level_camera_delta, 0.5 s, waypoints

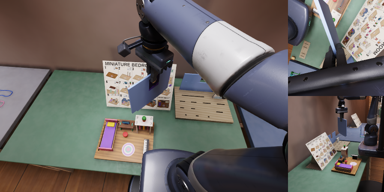R 27 345 318, 0 100 1, -65 0 76, 6. Base. Head 5 55. Camera 787, 0 82 57, 100 0 0

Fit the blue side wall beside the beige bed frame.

R336512448499452500494 B500500500
